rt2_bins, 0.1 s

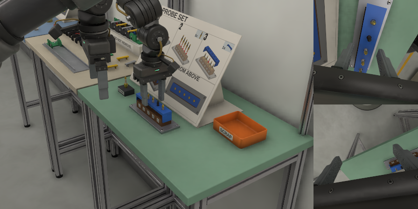R 373 -104 226, 0 0 -100, 0 100 0, 110. L 564 63 66, 0 0 -100, -97 -24 0, 50. Base. Camera 245 -934 620, 28 83 -48, 95 -32 -1

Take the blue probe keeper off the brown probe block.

0 128 128 128 128 128 128 0 128 128 125 128 128 128 140 128 128 128
